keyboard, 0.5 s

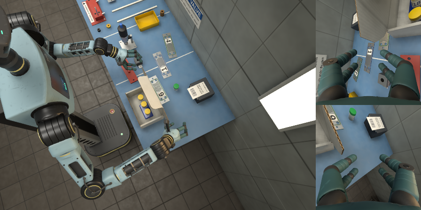R 109 993 163, 45 71 54, 86 -51 -5, 49, tips 19 -33 131, 19 33 131, -19 33 131, -19 -33 131. L -121 1008 545, 81 58 -12, -57 71 -41, 50, tips 18 33 131, 19 -33 131, -19 -33 131, -19 33 131. Base. Camera 1180, 0 96 28, 100 0 0

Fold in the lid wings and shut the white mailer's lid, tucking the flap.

L> d29 r10 w15 k8 q14 j8
